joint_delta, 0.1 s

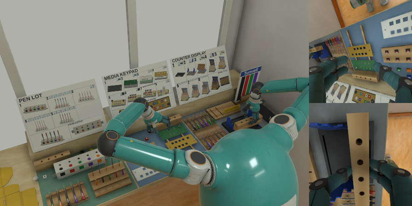R joints 87 100 -93 116 -85 64 34, 380 -415 93, 0 1 -100, -100 1 0, 26, tips 0 -22 145, 12 22 146, -12 21 147. L joints 109 85 -90 117 124 -57 -65, 422 161 235, 1 -50 -87, 34 82 -46, 49, tips 0 34 145, 12 -33 147, -12 -32 146. Torso joints 461. Base. Camera -497 682 1259, 69 -36 -63, -46 -89 0

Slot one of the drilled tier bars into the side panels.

R499499500500499498500485t500524490i500482493m500481493 L500500500500500500500501t500500500i500501500m500500500 B500500500
